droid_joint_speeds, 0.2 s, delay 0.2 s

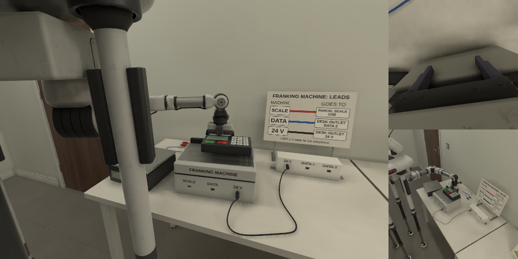R joints -1 86 89 95 94 92 100, 613 -389 111, 0 1 -100, -24 -97 -1, 100. Torso joints 627. Base. Camera -203 -284 455, 96 2 -30, 1 -100 -2

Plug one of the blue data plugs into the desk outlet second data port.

[-0.03, 0.00, 0.01, 0.19, 0.00, 0.00, -0.16, 0.09, 0.000, 0.000, 0.000, 0.00]
